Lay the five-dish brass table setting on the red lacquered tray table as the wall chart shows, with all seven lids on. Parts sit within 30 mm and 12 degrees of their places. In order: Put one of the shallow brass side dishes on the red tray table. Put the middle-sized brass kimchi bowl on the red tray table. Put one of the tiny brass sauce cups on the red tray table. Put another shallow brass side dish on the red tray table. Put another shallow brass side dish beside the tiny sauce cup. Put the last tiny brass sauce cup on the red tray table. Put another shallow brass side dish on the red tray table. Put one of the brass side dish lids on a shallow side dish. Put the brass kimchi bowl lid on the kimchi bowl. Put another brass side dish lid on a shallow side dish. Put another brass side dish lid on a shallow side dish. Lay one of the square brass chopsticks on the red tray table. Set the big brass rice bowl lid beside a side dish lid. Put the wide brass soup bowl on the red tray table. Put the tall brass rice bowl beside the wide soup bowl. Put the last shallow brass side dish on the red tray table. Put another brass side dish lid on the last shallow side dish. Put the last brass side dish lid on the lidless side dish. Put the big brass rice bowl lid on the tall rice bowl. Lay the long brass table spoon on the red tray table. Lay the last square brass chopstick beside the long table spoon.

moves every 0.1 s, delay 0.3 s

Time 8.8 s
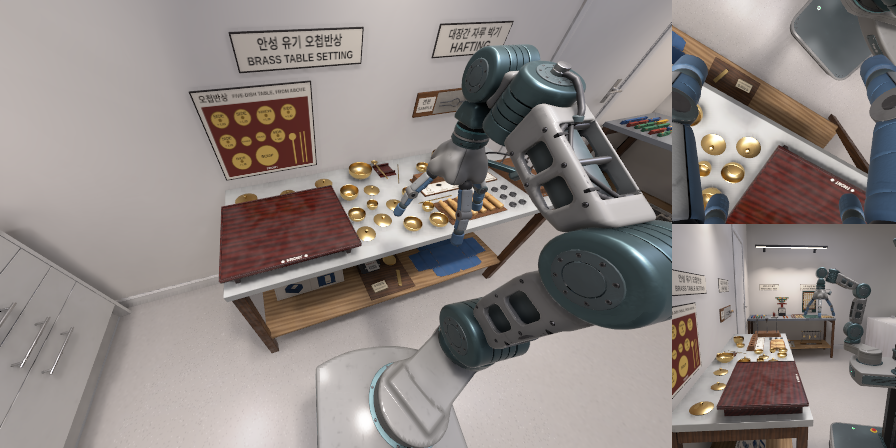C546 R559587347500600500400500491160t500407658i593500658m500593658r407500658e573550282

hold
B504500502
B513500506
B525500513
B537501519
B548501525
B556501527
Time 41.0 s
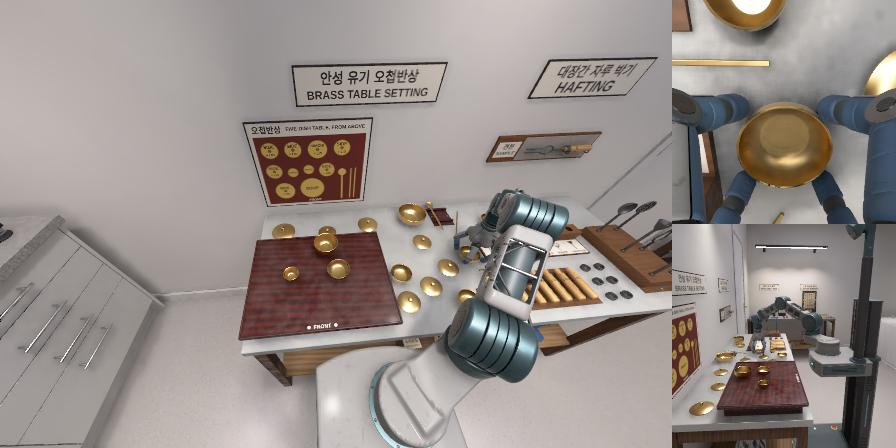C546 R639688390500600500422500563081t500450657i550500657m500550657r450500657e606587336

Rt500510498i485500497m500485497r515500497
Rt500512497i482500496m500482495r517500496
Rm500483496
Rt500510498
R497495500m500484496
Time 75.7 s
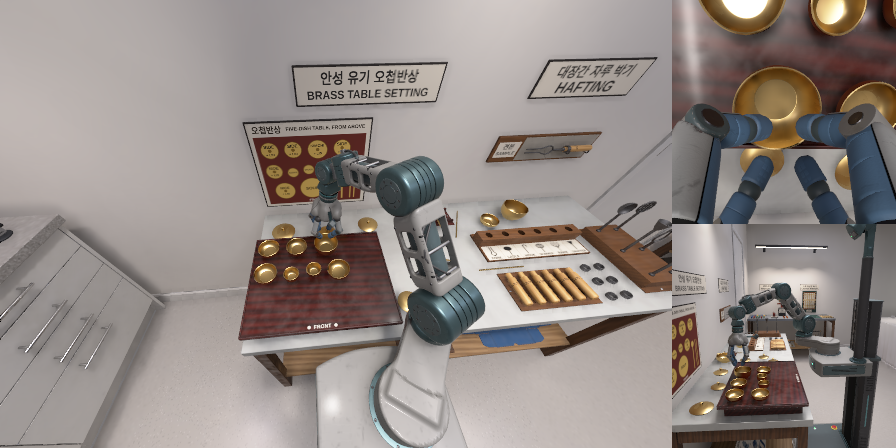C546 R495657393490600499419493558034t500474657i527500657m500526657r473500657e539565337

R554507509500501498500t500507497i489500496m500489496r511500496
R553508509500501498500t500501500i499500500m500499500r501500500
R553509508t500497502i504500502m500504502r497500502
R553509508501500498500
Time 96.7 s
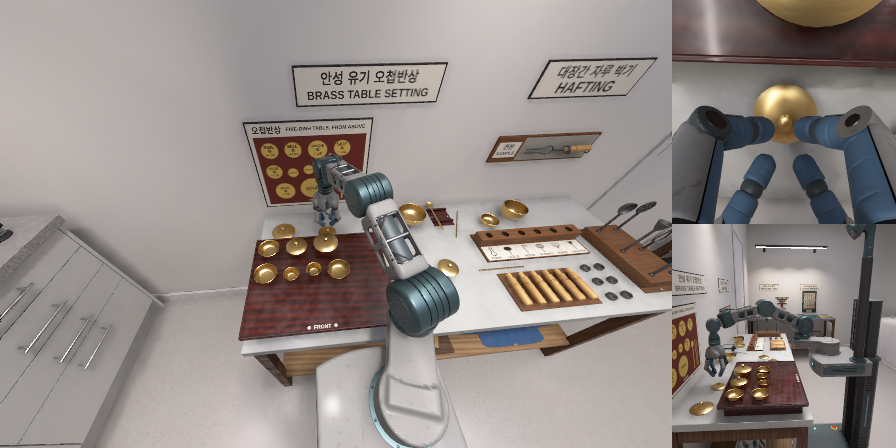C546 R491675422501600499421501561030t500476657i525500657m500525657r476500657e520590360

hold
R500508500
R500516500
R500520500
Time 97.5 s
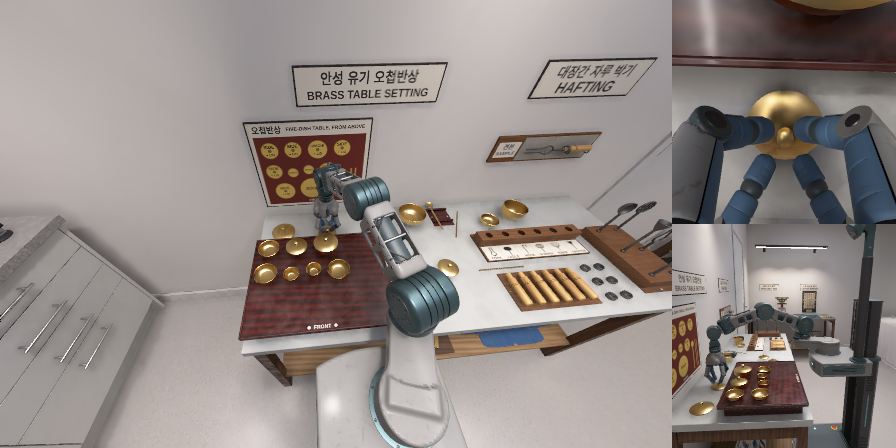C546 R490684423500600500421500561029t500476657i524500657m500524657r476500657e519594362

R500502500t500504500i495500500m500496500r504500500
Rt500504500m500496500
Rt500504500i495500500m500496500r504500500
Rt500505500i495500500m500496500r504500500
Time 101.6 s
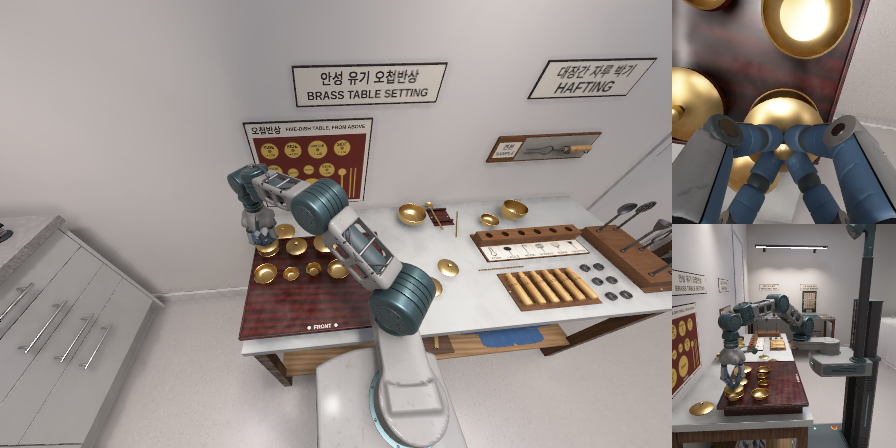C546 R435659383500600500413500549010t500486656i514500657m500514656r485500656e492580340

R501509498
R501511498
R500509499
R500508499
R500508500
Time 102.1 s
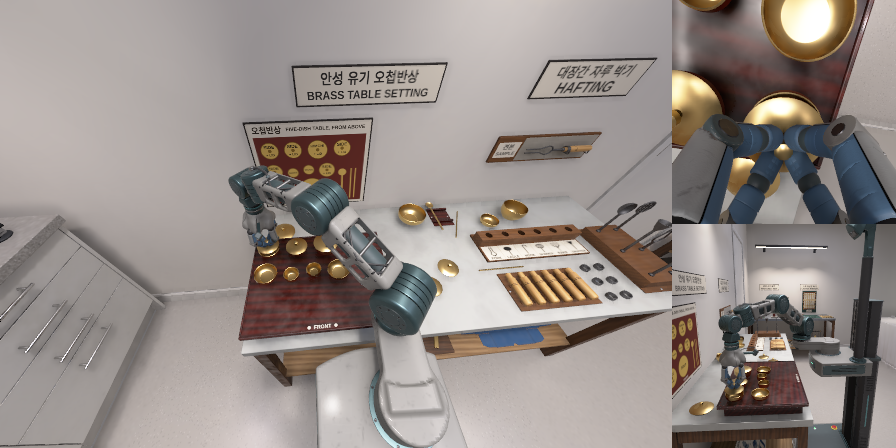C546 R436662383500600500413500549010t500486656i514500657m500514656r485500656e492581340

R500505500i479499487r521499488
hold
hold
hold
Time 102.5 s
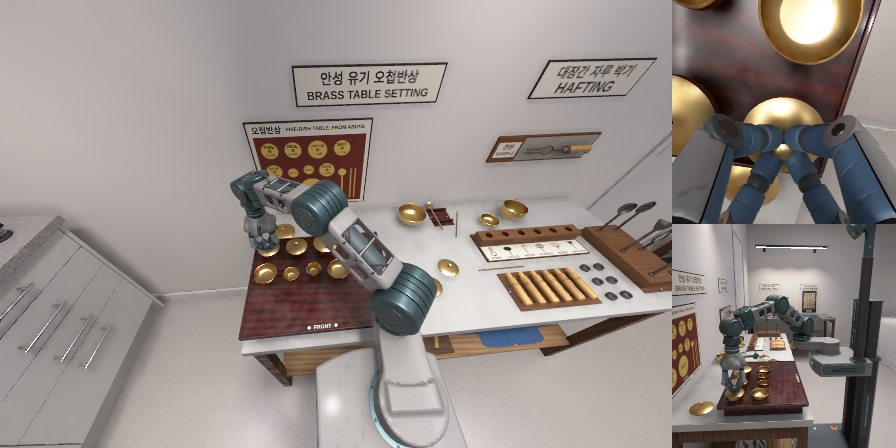C546 R436665383500600500413500549010t500486656i514500657m500514656r485500656e492582341

hold
Rt500507497i489499495m500490495r511499495
Rt500499500i500500501m500500501r501500500
Rt500498500i502500500m500502500r498500500
Rt500496500i504500500m500504500r496500500
R500500500t500494500i508500499m500507499r493500499
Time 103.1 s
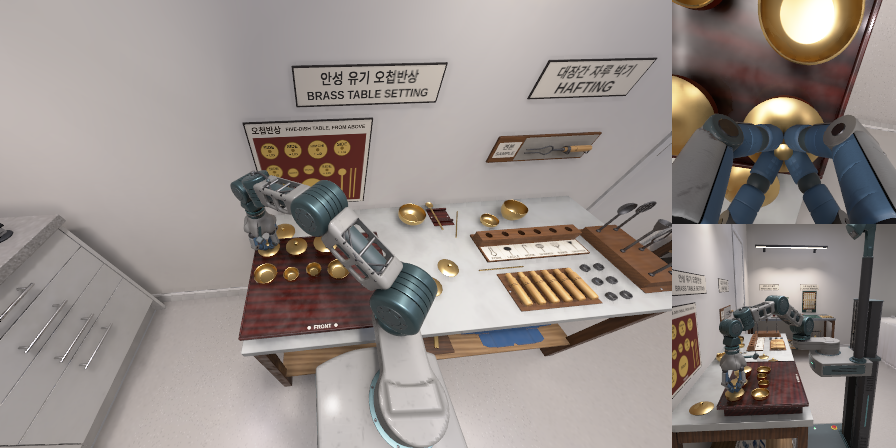C546 R436665383500600500413500549013t500484657i515500658m500516657r484500657e492582341

Rt500493500i508500499m500507500r493500500
Rt500495500i506500500m500505500r496500500
Rm500502501
hold
hold
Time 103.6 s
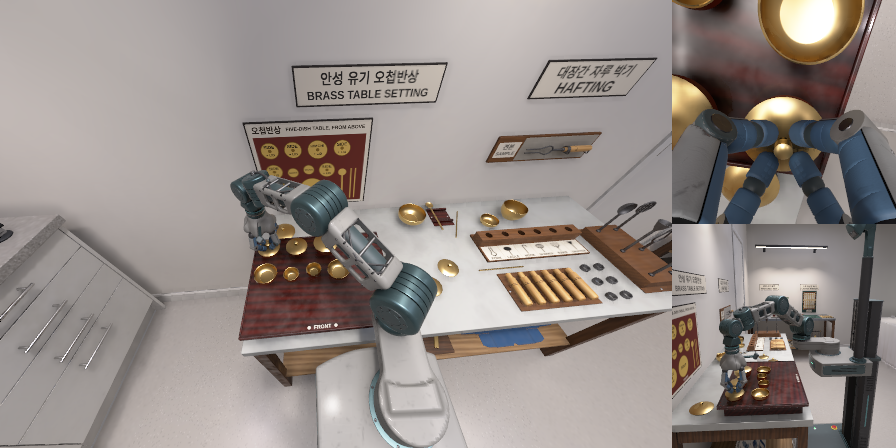C546 R436665383500600500413500549026t500478657i522500657m500522657r477500657e492582341

R501494500
R502484499t500500501
R509472497r500500501
R520462493500501499500
R533462489500502499500t500499500m500501500r499500501
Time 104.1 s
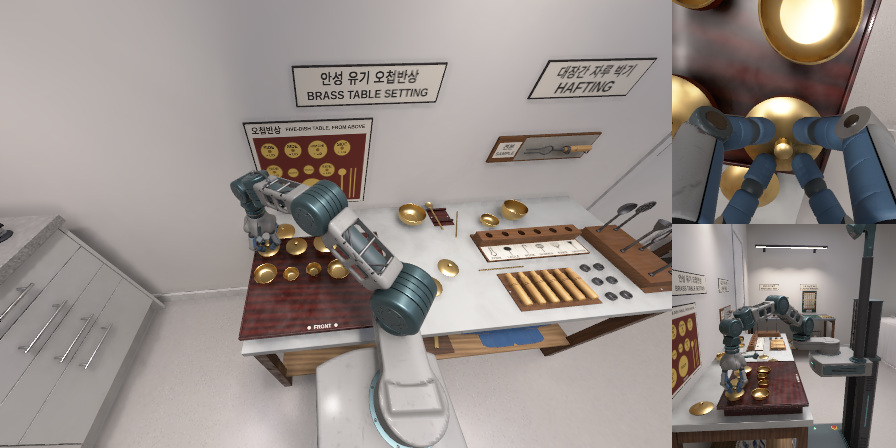C546 R436663383500600500413500549028t500476657i524500657m500523658r477500657e492581340

R544469486500502500500r499500500
R550480484500502500500
R553487483499502500500
R554494482499502499500e547483482
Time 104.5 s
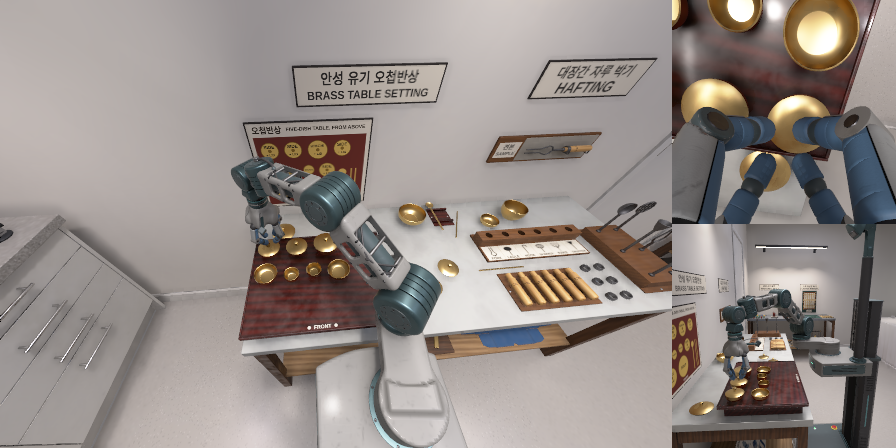C546 R446649379500600501413500550029t500476658i524500657m500524658r476500658e505569335

R555498481499503499500i501500500
R555502481
R554504482499502500500
R554507482499502500500
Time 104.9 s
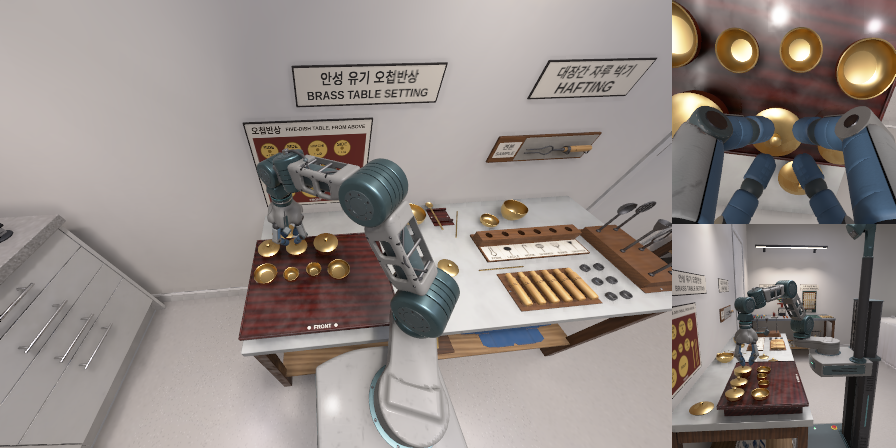C546 R468644372500600501415499553030t500475658i524500657m500524658r476500658e524561327

R554508482499503499500
R553510482499503499500
R552511483
R553512483500502500500
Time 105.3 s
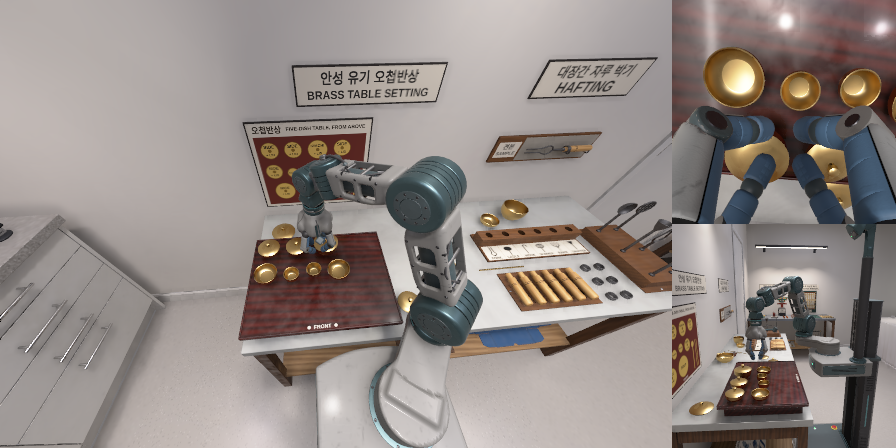C546 R490646365499600501417499555030t500475658i525500657m500524658r476500658e542555317

R553513482500503500500
R552515482
R552516483499502499500
R552517483499502499500
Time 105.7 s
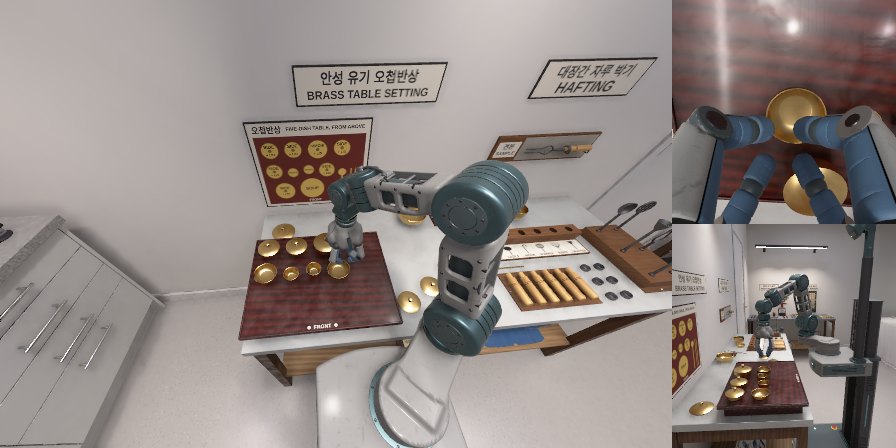C546 R512651357500600501419499558030t500475658i525500657m500524658r476500658e556552308

R551518483500503500500
R550520483
R550521484500502500500
R549523485500502499500e515504490
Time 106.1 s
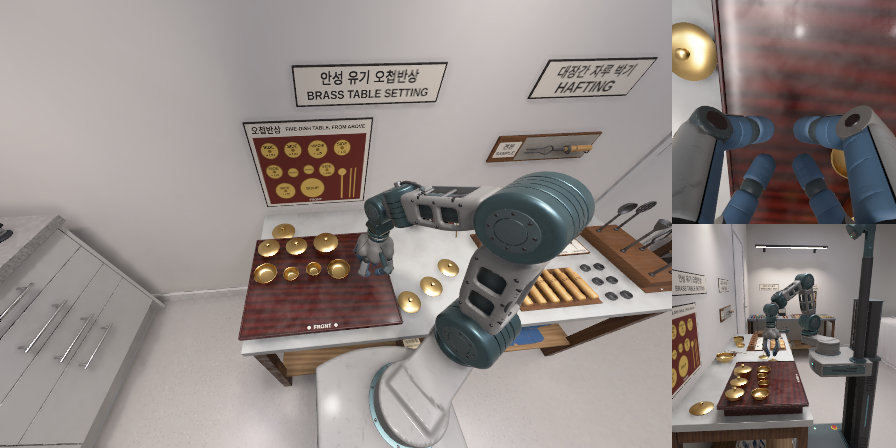C546 R534658350500600500421500561030t500475658i525500657m500524658r476500658e566550299

R548525484500503499500e514507494
R541526485e511507499
R530524490500501500500e508508504
R517518495e505508506
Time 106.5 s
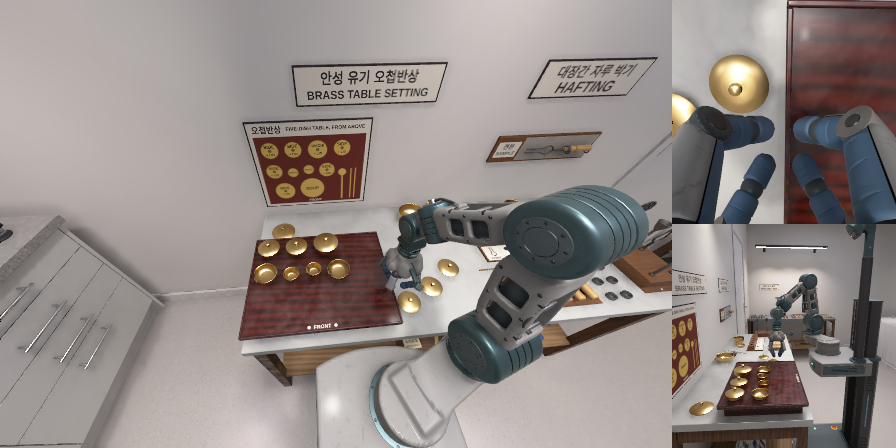C546 R555668343500600500423500563030t500475658i525500657m500524658r476500658e572552295

R508509498e502504503
Re500500501
hold
hold
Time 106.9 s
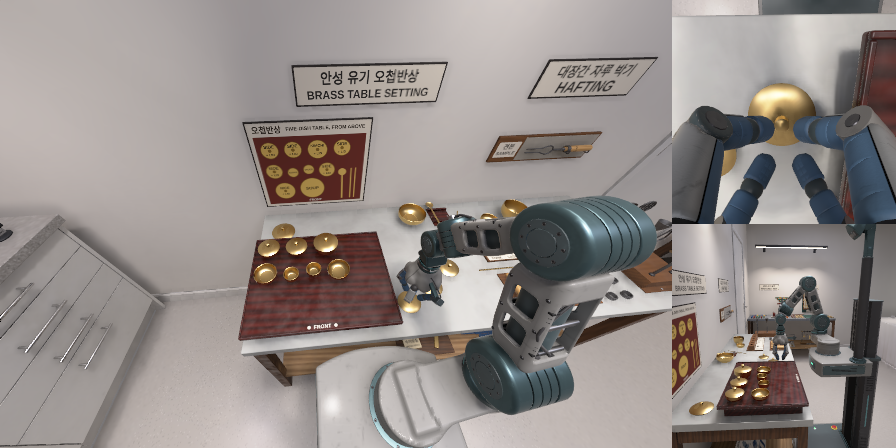C546 R566677340500600500424500565030t500475658i525500657m500524658r476500658e574554297

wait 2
R499500500
hold
R499500500
hold
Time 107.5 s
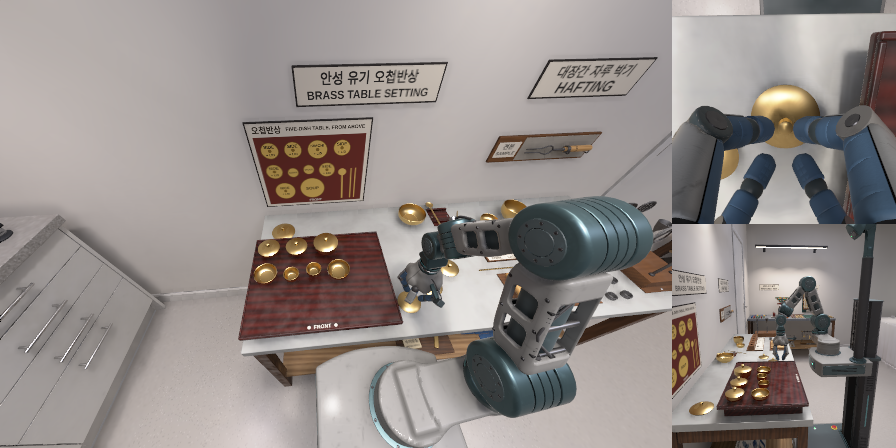C546 R566677340500600500424500565030t500475658i525500657m500524658r476500658e574554297

hold
R500508500
R500516500
R500519500
R500518500t500505500i496500500m500495500r505500500
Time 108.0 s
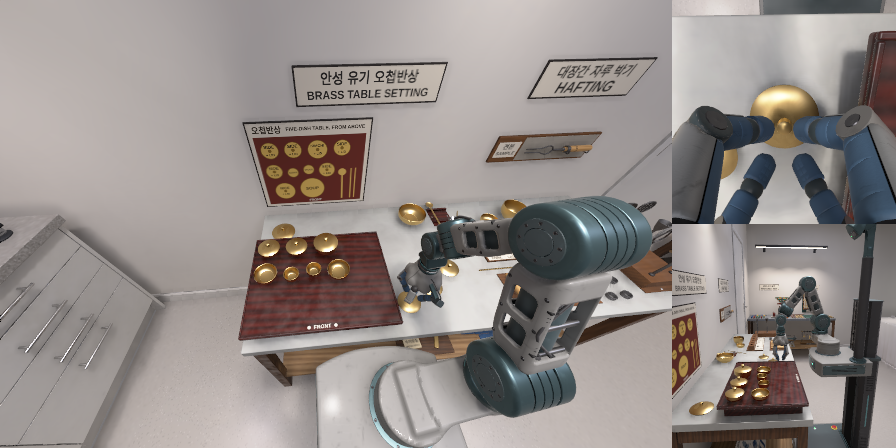C546 R566678340500600500424500565030t500475658i525500657m500524658r476500658e574555298

R500514500
R500510500t500506500i496500500m500495500r505500500
R500505500t500506500i496500500m500494500r505500500
Rt500506500i496500500m500494500r505500500
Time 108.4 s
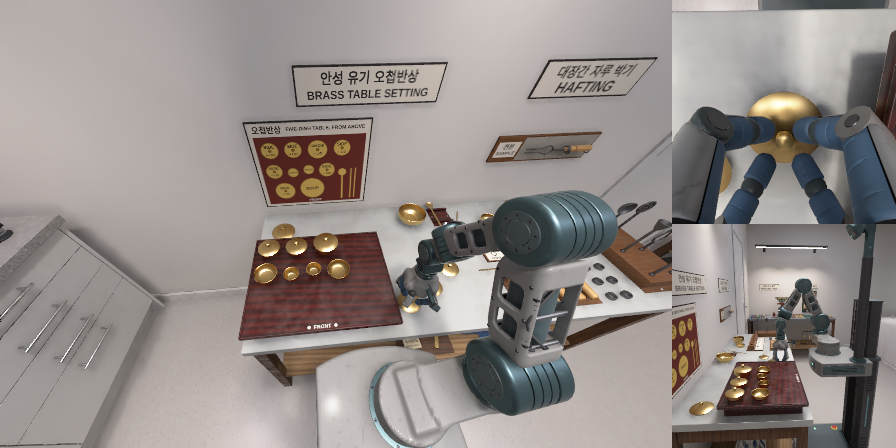C546 R566685340500600500424500565024t500479658i522500657m500521658r479500658e573558304

Rt500506500i496500500m500494500r505500500
Ri496500501m500497500r506500500
Rt500500499i496500500m500499499r506500500
R500501500t500505498i496500498m500493497r504500498
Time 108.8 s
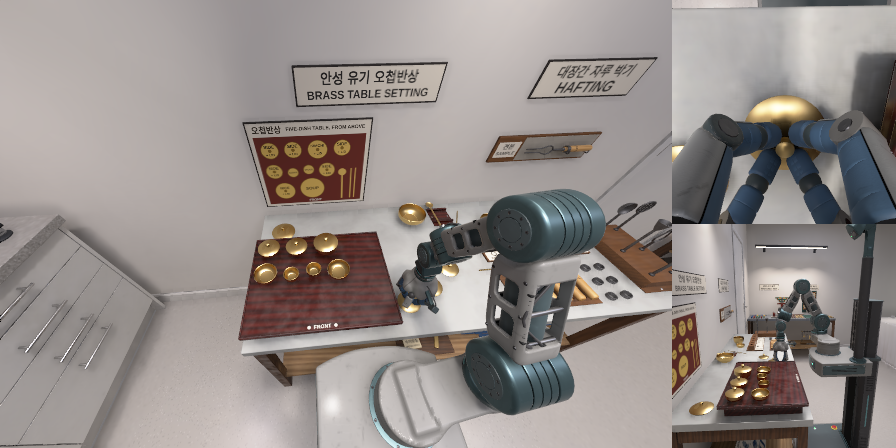C546 R566687340500600500424500565013t500485658i518500657m500516658r484500658e572558306

Rt500511495i488500493m500484492r512500493
Rt500516492i481500488m500477487r520500487
Rt500517491i479500487m500475486r522500486
R500494500t500516491
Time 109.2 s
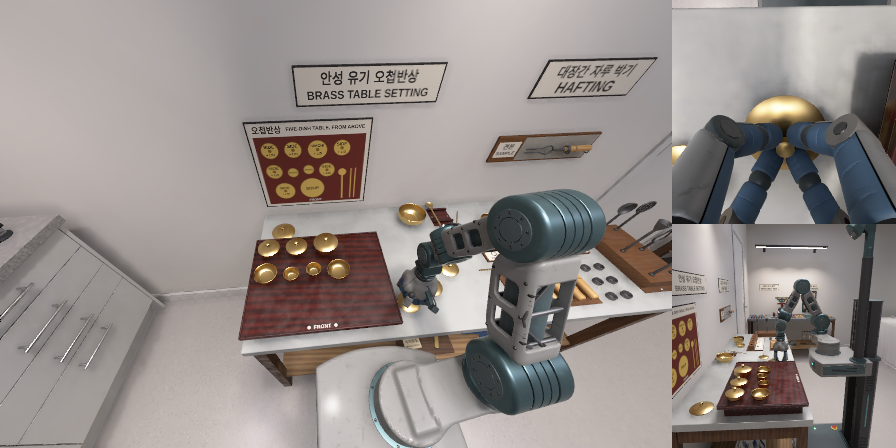C546 R566687340500600500424500565010t500486658i516500657m500515658r486500658e572558306

R500483500m500476486
R500469500
R499455500
R492448501
R482448503500499500500
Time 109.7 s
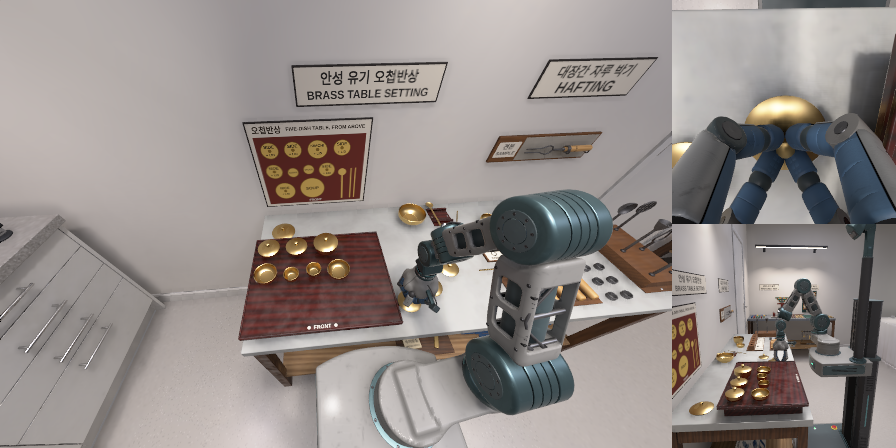C546 R566682340500600500424500565009t500487658i515500657m500515658r487500657e574555300

R470454505499498500500
R459463507499497500500
R451471508499497500500
R447478508500496500500
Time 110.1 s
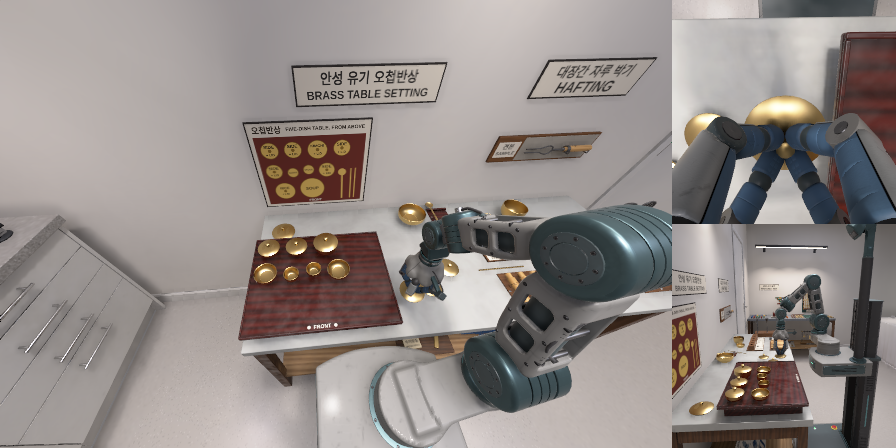C546 R561661340500600501423499564009t500487658i515500657m500515658r487500657e575550285

R445485507500496500500
R444490506500496500500
R443493506499496500500
R443495507500496501500e473506524
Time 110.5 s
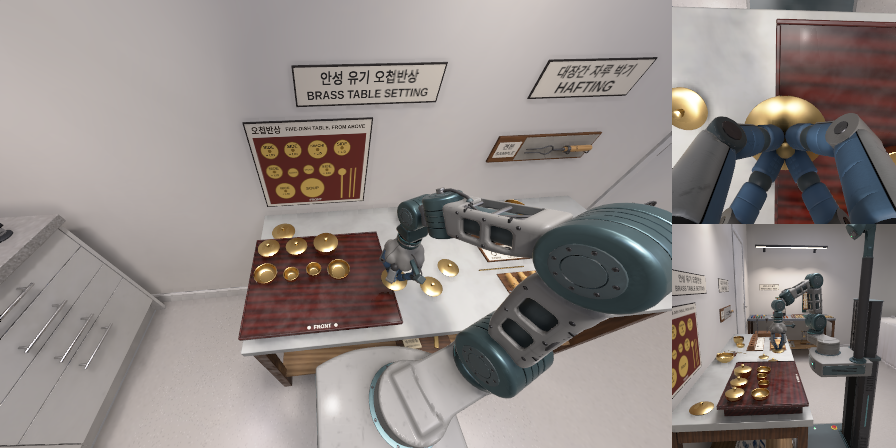C546 R541650343500600501420500560009t500487658i515500657m500515658r487500657e571550289

R444498507500496501500
R445500506500496501500
R443502508500496501500
R443503509500496500500
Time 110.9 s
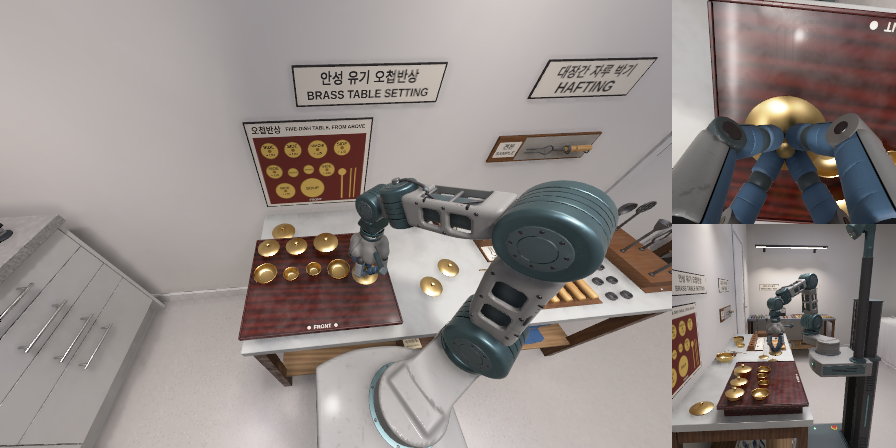C546 R517647346501600500417500556009t500487658i515500657m500515658r487500657e560552300

R444504507500496500500
R444505508501496501500
R444507508501496501500
R444508507501496501500
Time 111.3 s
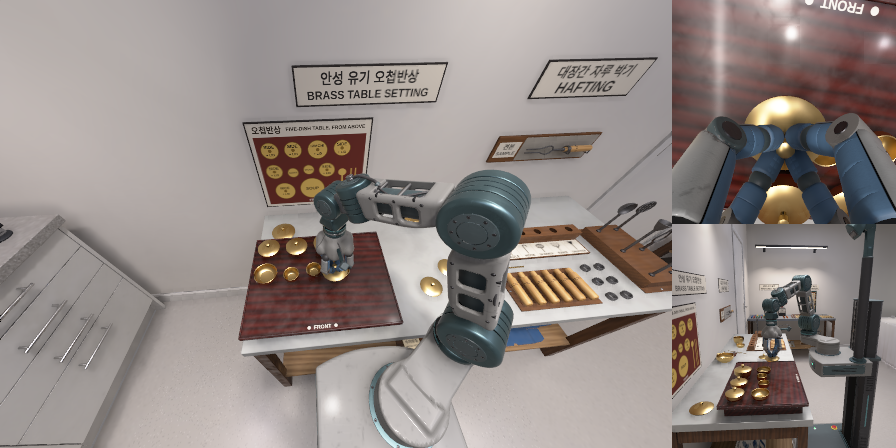C546 R494648349501600500414501551009t500487658i515500657m500515658r487500657e544555311

R444509507500496501500e455520517
R444509508500496501500
R446511508500496501500
R445512507501496500500
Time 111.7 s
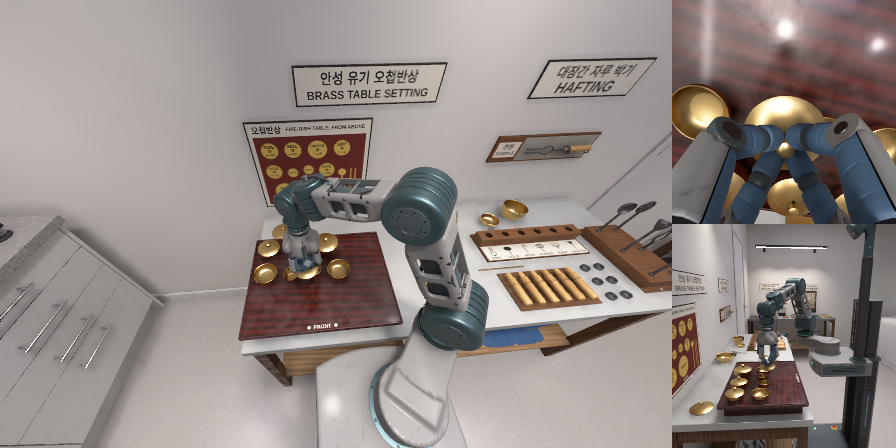C546 R470651352501600500411501546009t500487658i515500657m500515658r487500657e526562319

R451513506501496500500
R461512505501497501500
R476509504
R490504502
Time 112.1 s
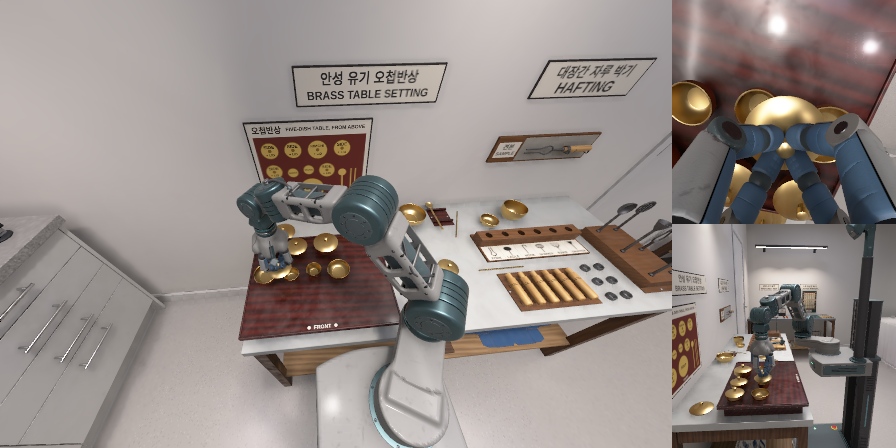C546 R447656355501600500408501540009t500487658i515500657m500515658r487500657e506571325

R498501501
hold
hold
R500499500500499500500
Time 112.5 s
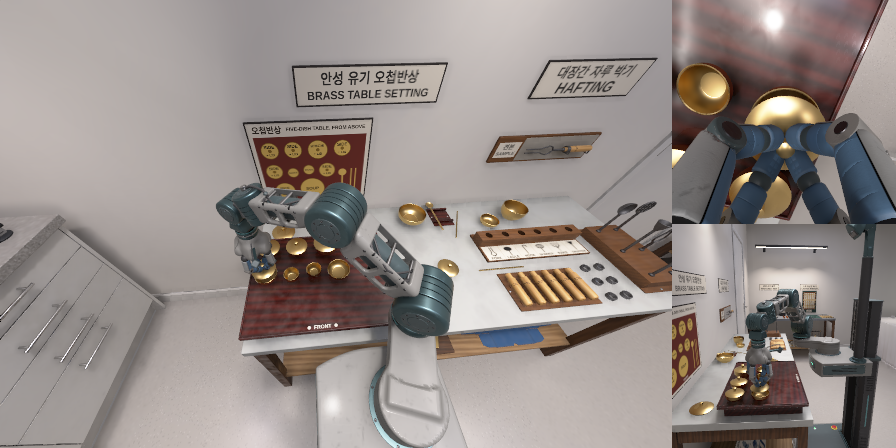C546 R438659356500600500408500539009t500487658i515500657m500515658r487500657e501574327

R501500500
R501506499
R502513497
R501515498
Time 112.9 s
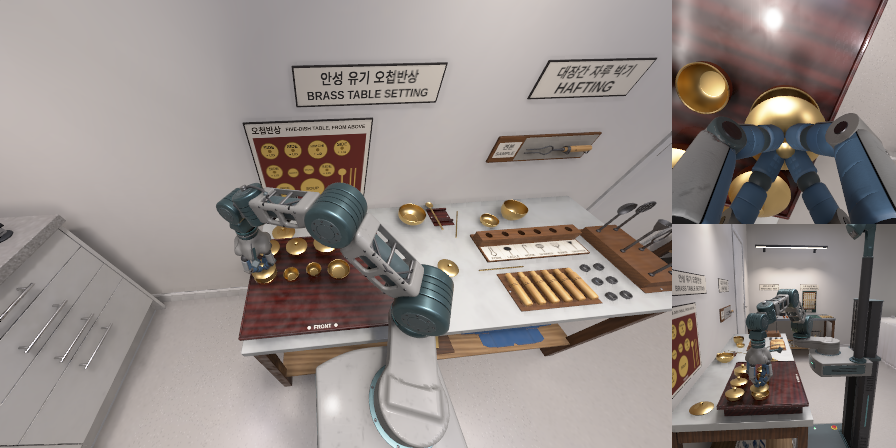C546 R438659356500600500408500538009t500487658i515500657m500515658r487500657e501574327

R501512499
R500506500
R500502500
hold
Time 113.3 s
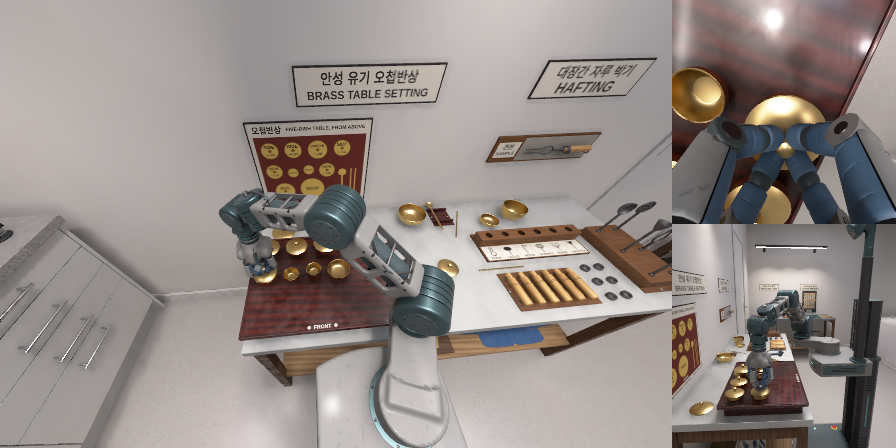C546 R438665356500600500407500538009t500487658i515500657m500515658r487500657e500575327

hold
Rt500511494i485501492m500481490r516501491
Rt500504498i495500497m500494497r506500497
Rt500499500i501500500m500501500r499500500
R500500500t500497500i503500500m500503500r497500500
Rt500495500i505500500m500505500r495500500
Rt500490499i510500500m500509499r490500499
Rt500492499i507500500m500509499r492500499
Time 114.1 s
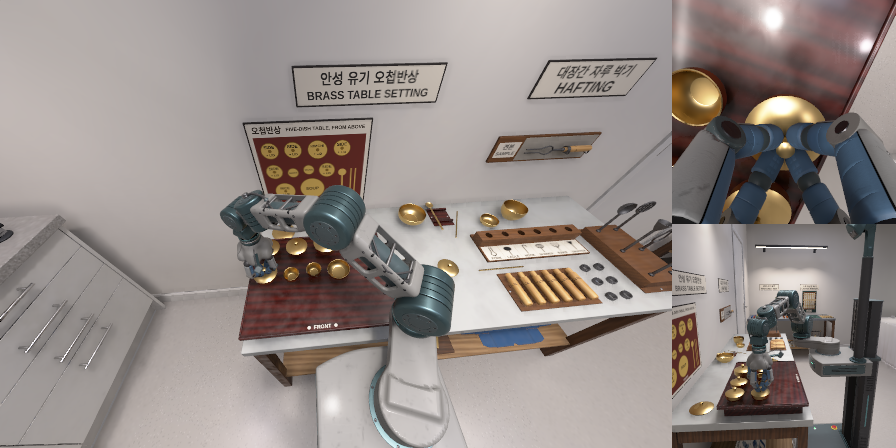C546 R438665356500600500407500538012t500485658i517500657m500516658r485500658e500576327

Rt500496500i502500500r495500500
Rm500501500
hold
R501498500m500498500
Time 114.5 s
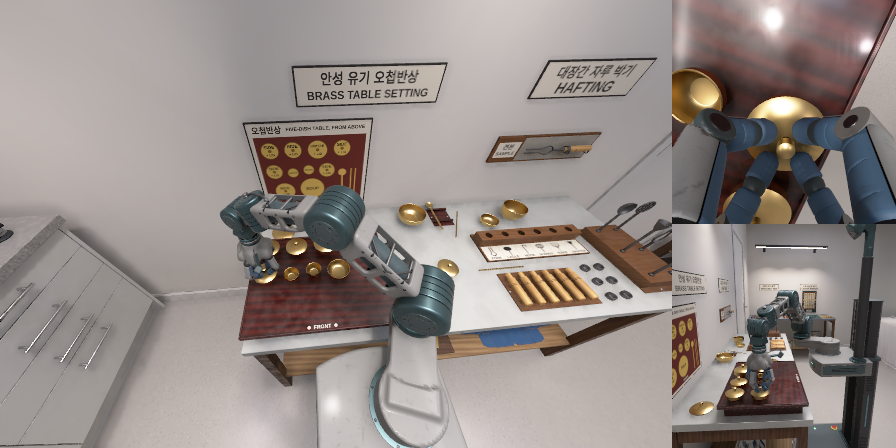C546 R438665356500600500407500538029t500476657i525500657m500524657r477500657e500576327

R502489500
R505479501500502500500
R520473502500505500500e521487496
R538473503500509500500t500501500r501500500e535484494
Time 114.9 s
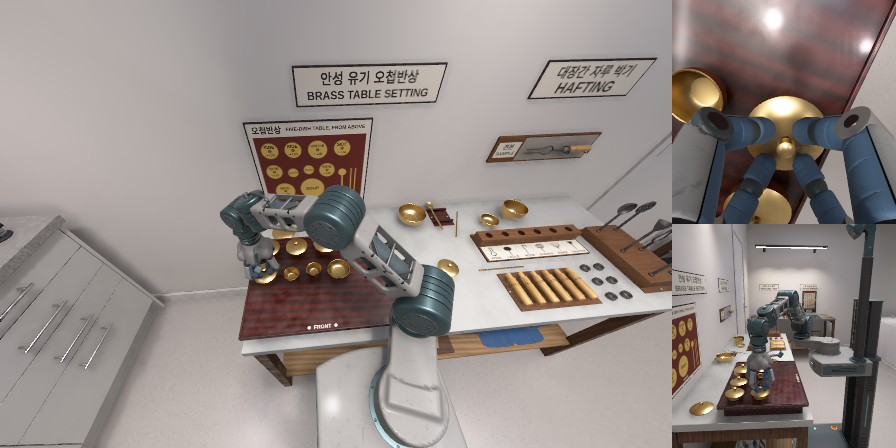C546 R439663356500600500407500538029t500476658i523500657m500524657r476500657e501575327

R550478504501511500500t500505498i495500498m500494498r506500498
R555486504501513499500t500501500i501500500m500499500r501500500
R556493504500513499500t500505498i493500497m500493497r507500497
R557496505500513499500t500499501i502500501m500502501r499500501
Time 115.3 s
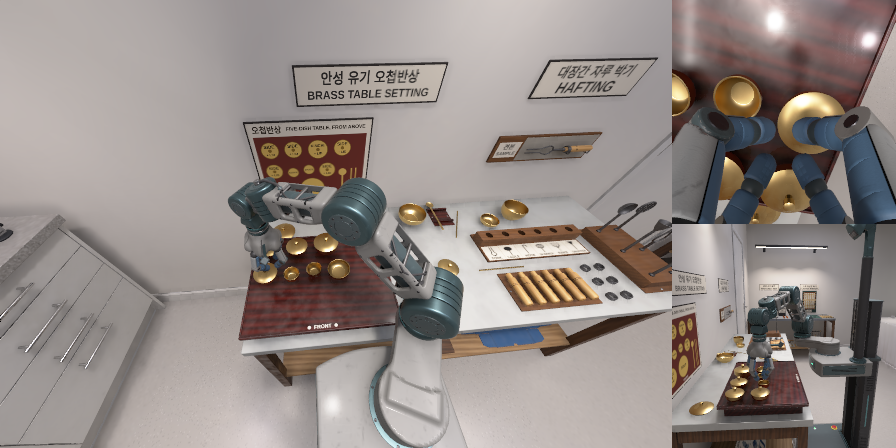C546 R452653357500600501412499548027t500478657i523500657m500523657r477500657e513568324

R557498505500513499500i501500501m500501501
R556500504500514499500
R557501504500514499500i501500501
R557502505501513499500
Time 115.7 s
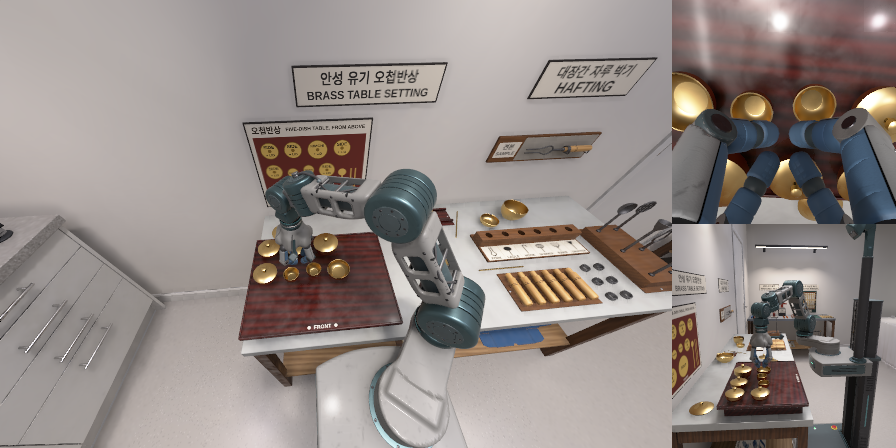C546 R476651359501600502423499564023t500479657i521500656m500521657r480500657e531561319

R557503505501513499500
R557504505500513499500
R557505505500513499500
R557505504500513499500e527499487
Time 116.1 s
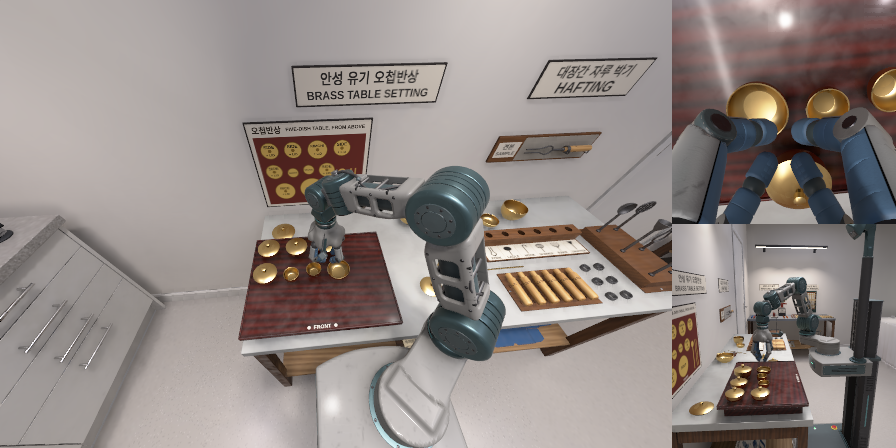C546 R500652361502600503437499578025t500479658i522500657m500522657r479500657e546557314

R556506504501513499500
R557506504501514499500
R556506505501514499500
R556507505500513499500
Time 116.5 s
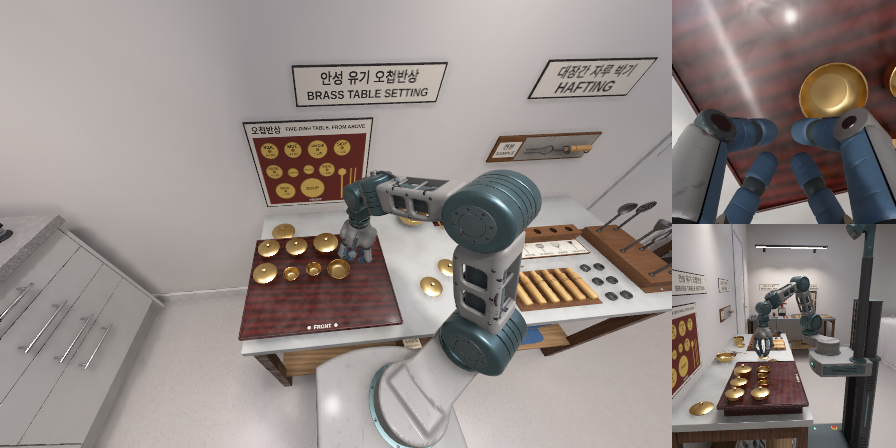C546 R524654363503600503453499588025t500479658i522500657m500522657r479500657e558555308

R556507505501513499500
R556507505501513499500
R556508505501513499500
R556509504501513499500
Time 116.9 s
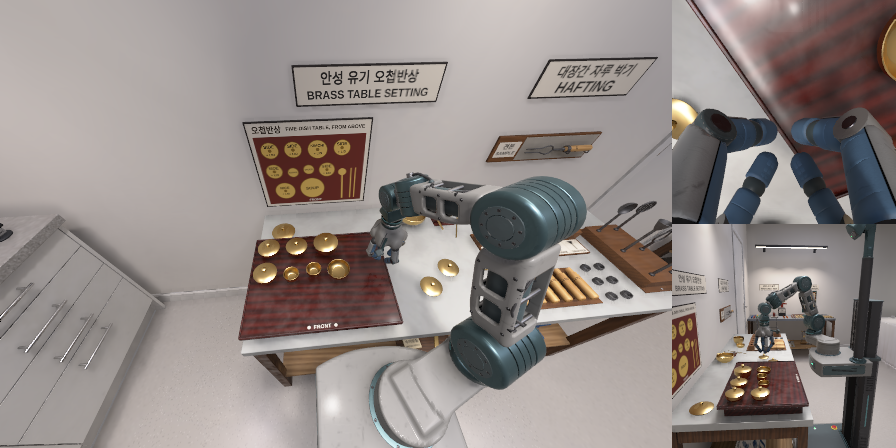C546 R547656365504600503471498596025t500479658i522500657m500522657r479500657e566554305

R557509504501513499500
R556508504501513499500
R556508506501513499500e520510503
R556510505501514499500e521512506
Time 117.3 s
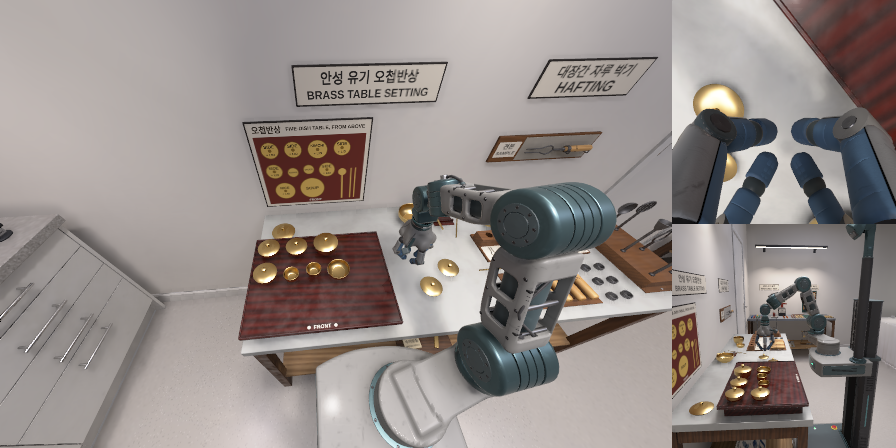C546 R571660367506600503490497599025t500479658i522500657m500522657r479500657e574555305

R556510504501514499500
R555510505501513499500
R555510505501513499500
R556510504501513499500
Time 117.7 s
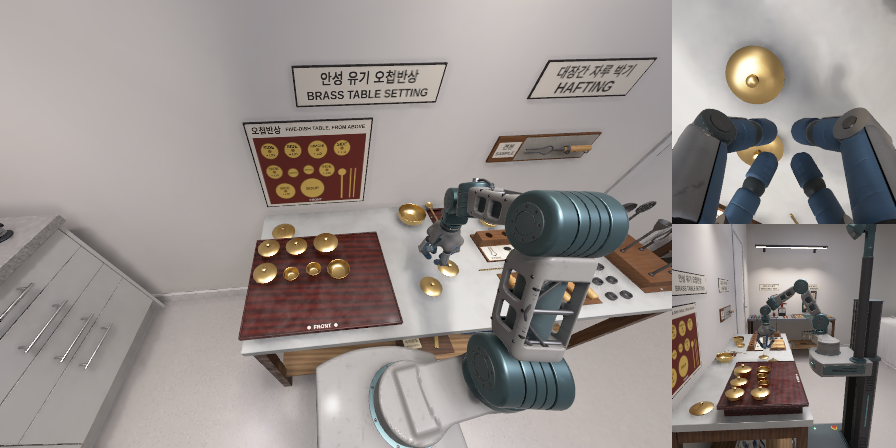C546 R595664369507600503510497599025t500478658i522500657m500522657r479500657e582559308

R556510505501513499500
R555511506501513499500
R555511505502513499500
R556511504502513499500
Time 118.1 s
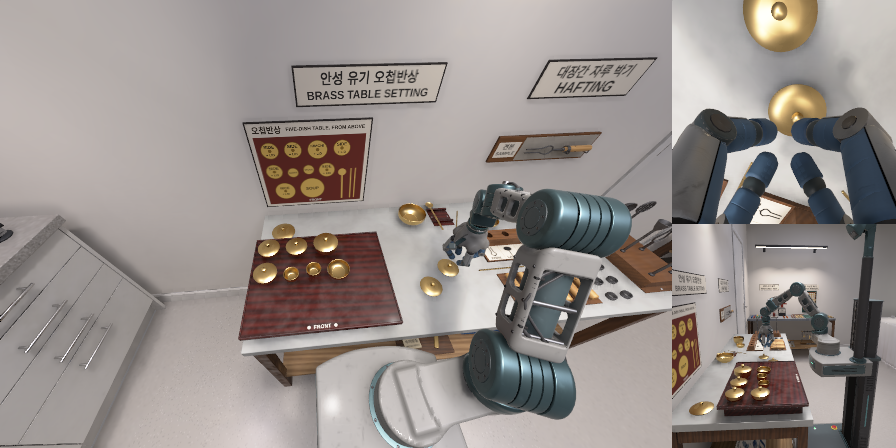C546 R618668371508600502528496596025t500478658i522500657m500522657r479500657e592564313

R556511505501513499500
R555512505501513499500e528528512
R554513505501513499500
R553513504501512499500
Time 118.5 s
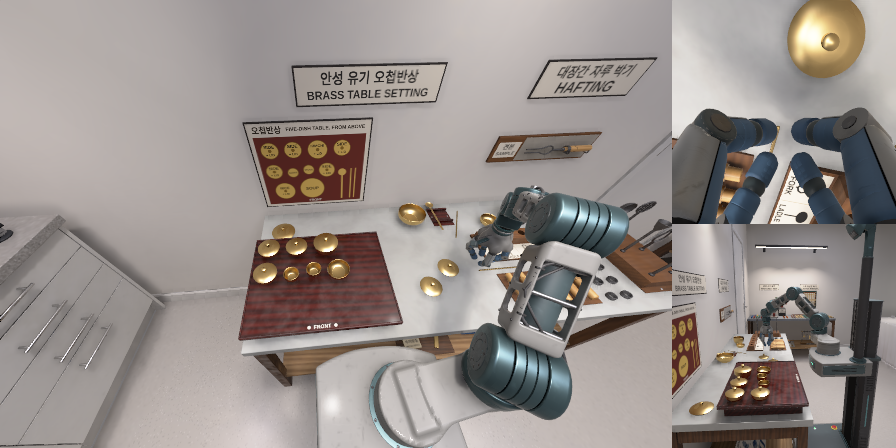C546 R642673373509600502546494589025t500478658i522500657m500522657r479500657e603573318

R544513505501510499500
R533511504501508499500
R518506502
hold
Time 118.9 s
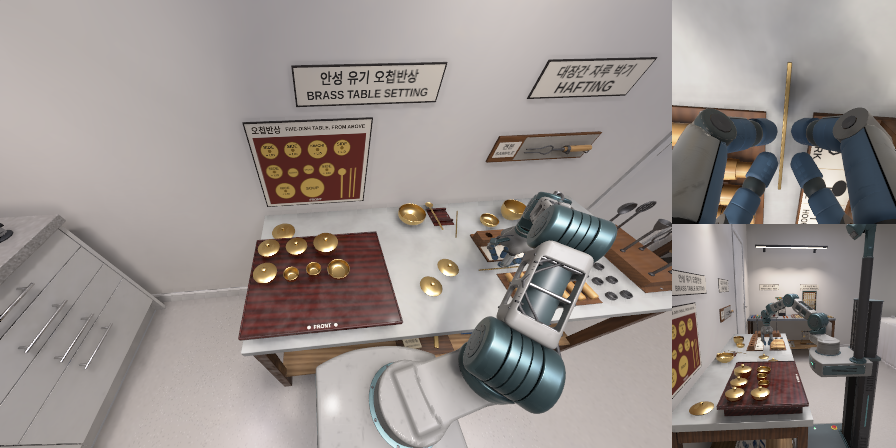C546 R663679374509600501560494579025t500478658i522500657m500522657r479500657e614586323

hold
R499499500500500499500
hold
hold
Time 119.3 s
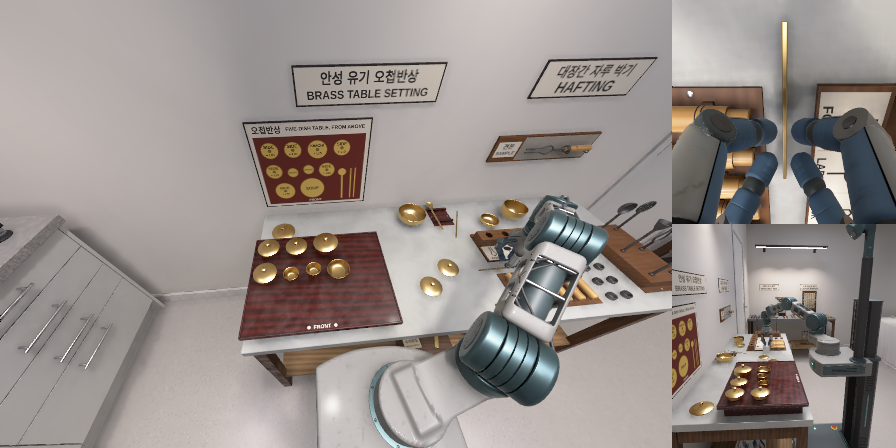C546 R668680375510600501563493577025t500478658i522500657m500522657r479500657e617589325

R500508501
R501516501
R501523501
R500524501
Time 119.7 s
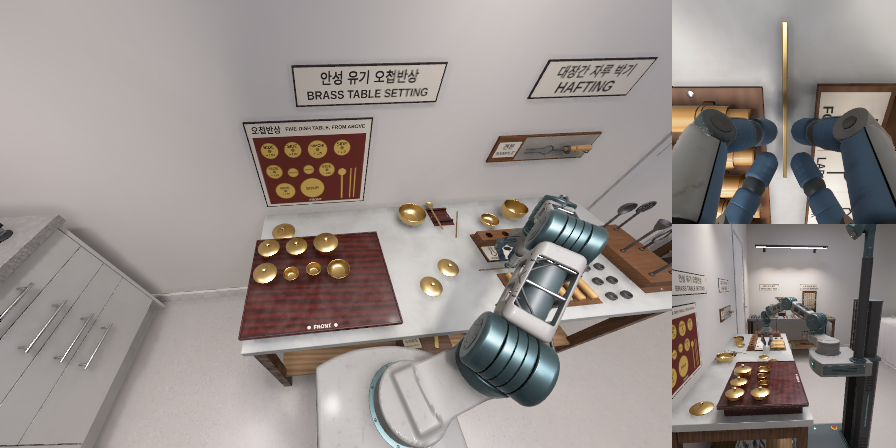C546 R668681375510599501563493577025t500478658i522500657m500522657r479500657e617589325

R500520500
R500514500
R500510500t500499500
R500513500
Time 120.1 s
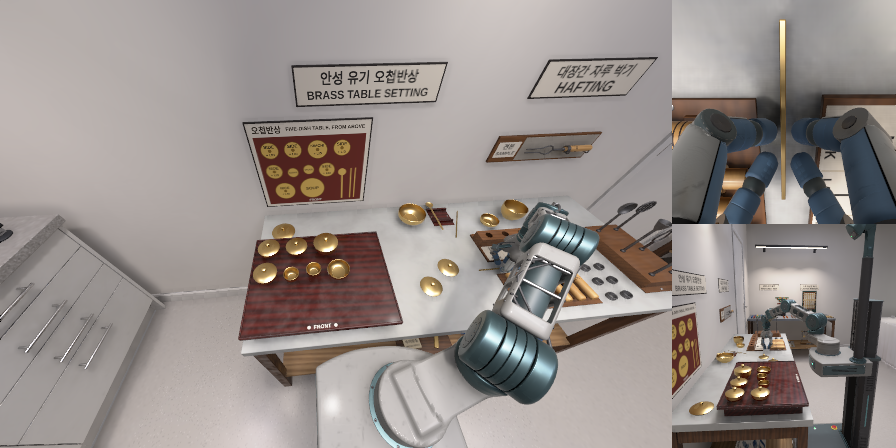C546 R668690375510599501563493577024t500479657i522500657m500522657r479500657e618594327

R501514500t500505498i492500497m500491496r509500496
R501513500t500512495i482500491m500480490r520500490
Rt500518490i473500484m500471482r529500482
Rt500515492i476500485m500475484r525500483
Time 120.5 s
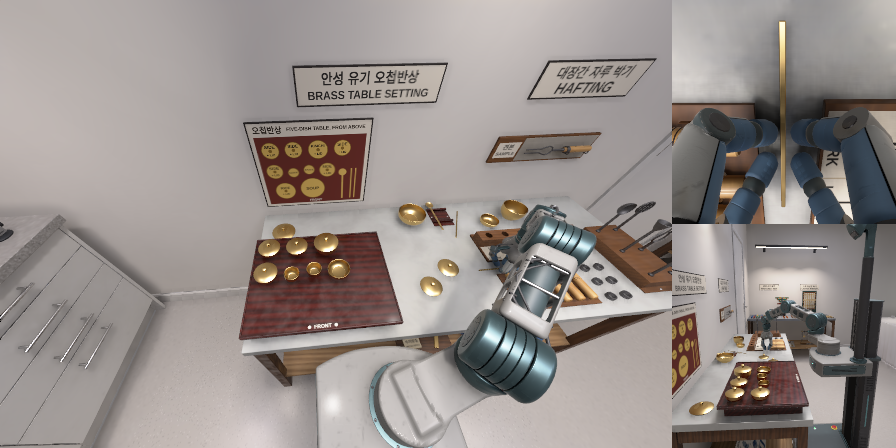C546 R669691376510600501563493577022t500480656i520500656m500521657r480500657e619595328

Rt500508496i485500491m500484490r517500489
Rt500507497i486500492m500485491r516500490
Rt500511494i479500486m500478485r522500484
Rt500512493i478500485m500477484r524500483
